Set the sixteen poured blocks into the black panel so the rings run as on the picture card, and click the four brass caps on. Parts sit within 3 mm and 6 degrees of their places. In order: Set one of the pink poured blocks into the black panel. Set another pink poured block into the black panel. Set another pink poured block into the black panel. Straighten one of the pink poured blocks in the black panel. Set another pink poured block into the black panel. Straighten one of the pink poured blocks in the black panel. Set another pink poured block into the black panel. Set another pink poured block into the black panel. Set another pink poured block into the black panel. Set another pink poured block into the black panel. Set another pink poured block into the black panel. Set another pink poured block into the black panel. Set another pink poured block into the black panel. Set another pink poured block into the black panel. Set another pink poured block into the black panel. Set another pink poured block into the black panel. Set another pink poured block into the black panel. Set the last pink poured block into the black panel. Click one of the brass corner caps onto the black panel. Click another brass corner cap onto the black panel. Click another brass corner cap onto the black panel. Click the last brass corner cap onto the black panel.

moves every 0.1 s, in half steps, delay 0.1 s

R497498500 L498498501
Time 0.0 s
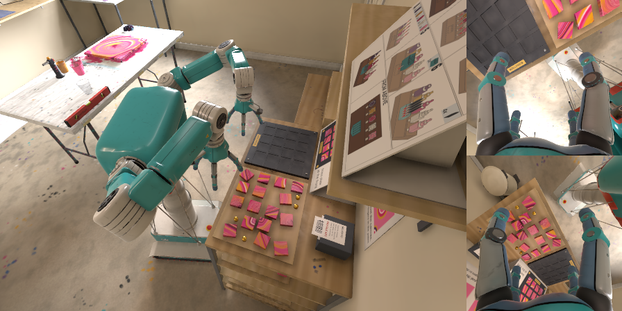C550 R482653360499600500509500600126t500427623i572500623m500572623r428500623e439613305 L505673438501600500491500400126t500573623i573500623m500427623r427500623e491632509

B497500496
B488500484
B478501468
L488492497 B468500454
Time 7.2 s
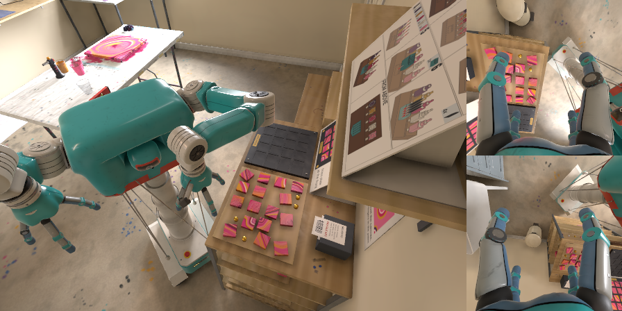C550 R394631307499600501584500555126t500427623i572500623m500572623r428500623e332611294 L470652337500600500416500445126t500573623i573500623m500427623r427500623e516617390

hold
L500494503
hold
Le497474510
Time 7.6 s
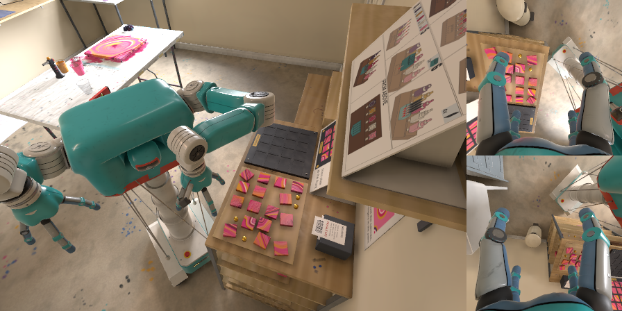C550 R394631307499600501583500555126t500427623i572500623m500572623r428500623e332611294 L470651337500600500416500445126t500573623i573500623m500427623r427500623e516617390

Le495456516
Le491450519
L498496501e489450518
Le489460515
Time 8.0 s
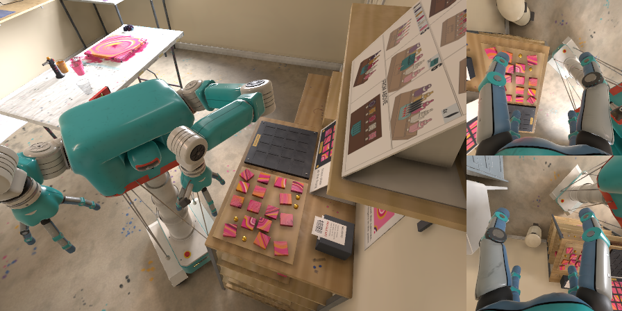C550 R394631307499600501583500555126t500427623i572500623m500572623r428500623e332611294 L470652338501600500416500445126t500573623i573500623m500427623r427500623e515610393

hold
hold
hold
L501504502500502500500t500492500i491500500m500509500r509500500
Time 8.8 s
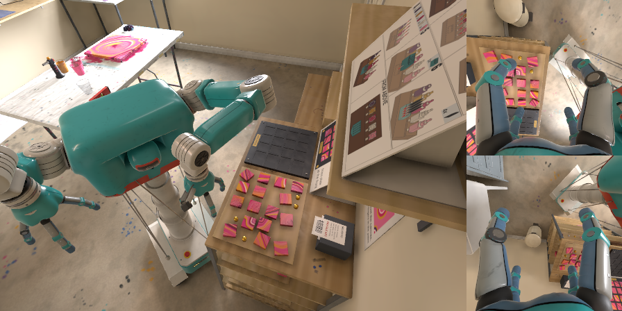C550 R394631307499600501583500555126t500427623i572500623m500572623r428500623e332611294 L472659338500600500412500452108t500561623i560500623m500440623r440500623e515608395

L530622503500538500500t500495500i489500500m500511500r511500500
L531632505500542500500t500495500i488500500m500512500r512500500
L531634505500542500500t500493500i488500500m500512500r512500500
L531632505498542501500t500492500i488500500m500512500r512500500
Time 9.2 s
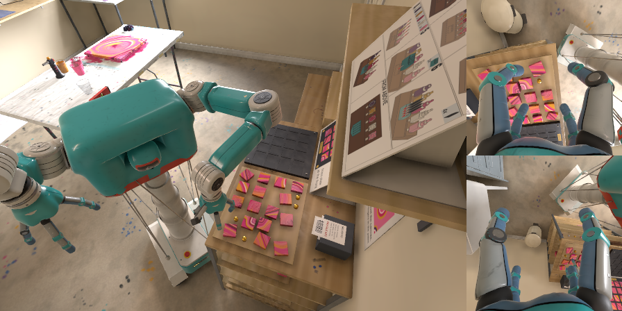C550 R394631307499600501583500555126t500427623i572500623m500572623r428500623e332611294 L478687338500600501402500480087t500553623i547500623m500453623r453500623e521622395

L531628505498540501500t500492500i489500500m500511500r511500500
L526614505499536498500t500492500i495500500m500505500r505500500e507558500
L521592505499528498500t500491500i496500500m500504500r504500500
L512558503500518500500t500498500i495500499m500505499r505500499
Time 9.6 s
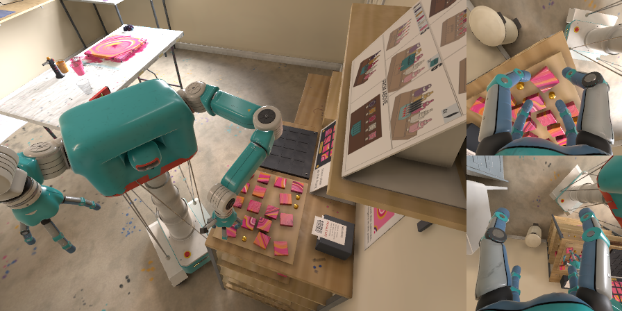C550 R394631307499600501584500555126t500427623i572500623m500572623r428500623e332611294 L485716338500600500401500511065t500542623i536500623m500464623r464500623e525640395

L505530504500508500500t500490498i481500495m500519495r519500495
L501510502t500495500i499500500m500501500r501500500
Lt500495500i504500501m500496501r496500501
L498498501500500500500
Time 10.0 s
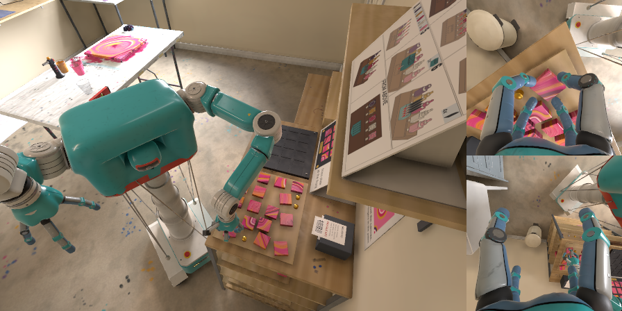C550 R394631307499600501584500555126t500427623i572500623m500572623r428500623e332611294 L486721338500600500401500515051t500535623i530500622m500470622r470500622e525643395

hold
hold
hold
hold
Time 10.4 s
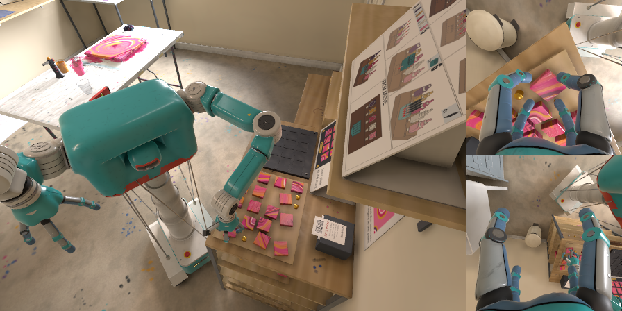C550 R394631307499600501584500555126t500427623i572500623m500572623r428500623e332611294 L486721338500600500401500515055t500534623i534500623m500466623r466500623e524643395

hold
hold
hold
hold
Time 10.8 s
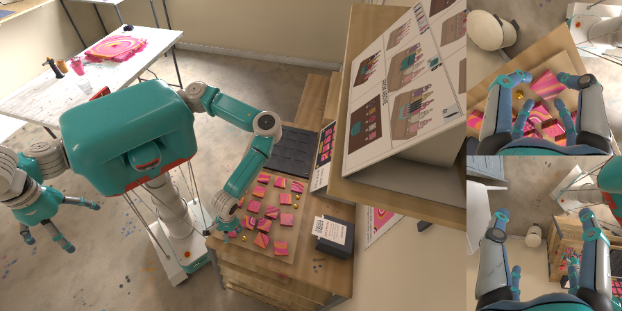C550 R394631307499600501584500555126t500427623i572500623m500572623r428500623e332611294 L486721338500600500401500515055t500534623i534500623m500466623r466500623e524643395

L500494503
hold
hold
L498496501
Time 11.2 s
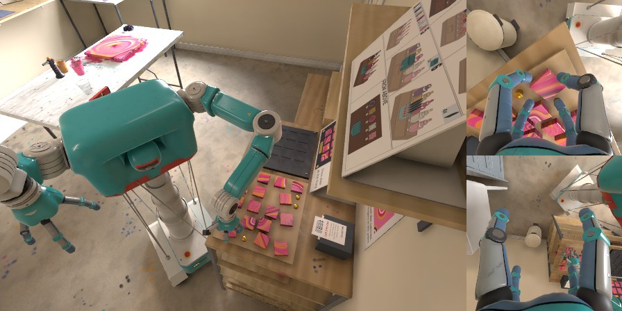C550 R394631307499600501584500555126t500427623i572500623m500572623r428500623e332611294 L486721339500600500401500515055t500534623i534500623m500466623r466500623e525643395

hold
hold
L501500504
L500504507
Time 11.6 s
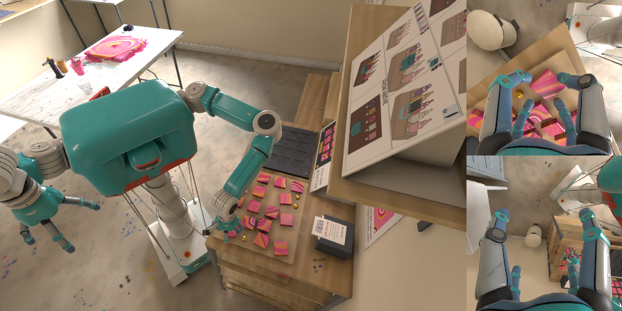C550 R394631307499600501584500555126t500427623i572500623m500572623r428500623e332611294 L486721339500600500401500515055t500534623i534500623m500466623r466500623e525643395

L501506512
L502506513
L504514512
L503522510
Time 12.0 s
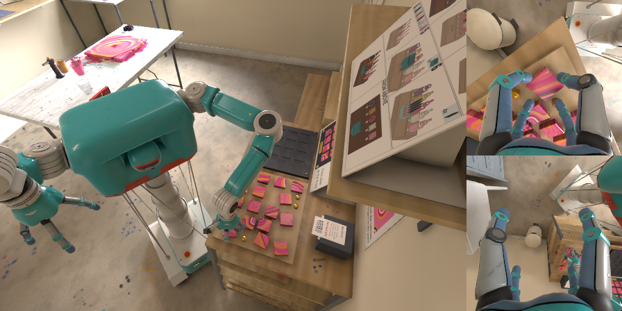C550 R394631307499600501584500555126t500427623i572500623m500572623r428500623e332611294 L486723341500600500401500515055t500534623i534500623m500466623r466500623e526644397

L501520504
L498512501
L498506501
hold
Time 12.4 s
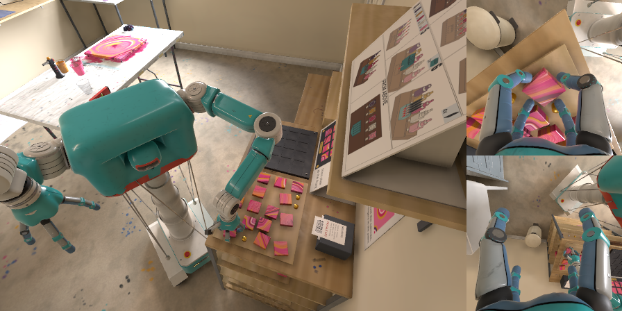C550 R394631307499600501584500555126t500427623i572500623m500572623r428500623e332611294 L487727342500600500401500515055t500534623i534500623m500466623r466500623e526646397

hold
hold
Lt500496500i495500500m500505500r505500500
hold
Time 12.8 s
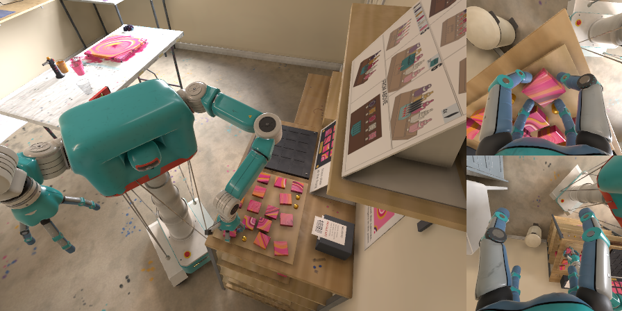C550 R394631307499600501584500555126t500427623i572500623m500572623r428500623e332611294 L487727342500600500401500515053t500533623i533500623m500467623r467500623e526646397

Lt500496500i495500500m500505500r505500500
Lt500496500i498500500m500502500r505500500
Lt500499499i498500499m500502499r502500499
Lt500496499i492500498m500508498r507500498
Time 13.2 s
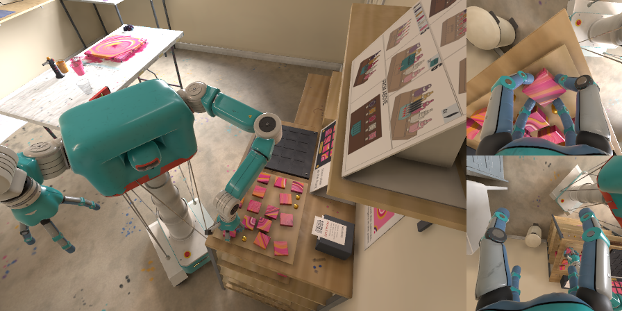C550 R394631307499600501584500555126t500427623i572500623m500572623r428500623e332611294 L487727342500600500401500515048t500530623i531500623m500469623r470500624e526646397

Lt500492498i487500496m500513496r512500496
Lt500491497i485500495m500515495r514500495
L500492503
L500482503
